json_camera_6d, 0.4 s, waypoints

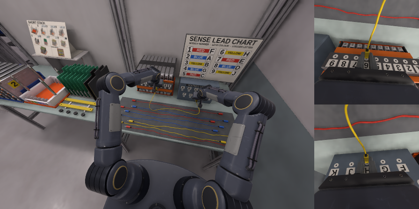R 338 -44 893, 9 20 98, -98 -15 13, 12. L -4 -141 882, 8 26 96, -98 -15 13, 12. Base. Camera 717, 0 -64 -77
{"right": {"position": [0.338, -0.044, 0.893], "rotation": [-0.172, 0.969, -0.178, -0.981, -0.151, 0.126], "gripper": 0.012}, "left": {"position": [-0.004, -0.141, 0.882], "rotation": [-0.178, 0.953, -0.246, -0.981, -0.150, 0.126], "gripper": 0.012}, "base": [0.000, 0.000, 0.000]}

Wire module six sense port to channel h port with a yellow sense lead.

{"right": {"position": [0.340, -0.055, 0.902], "rotation": [-0.171, 0.970, -0.175, -0.981, -0.151, 0.124], "gripper": 0.000}, "left": {"position": [-0.001, -0.153, 0.892], "rotation": [-0.177, 0.954, -0.242, -0.981, -0.150, 0.126], "gripper": 0.000}, "base": [0.000, 0.000, 0.000]}
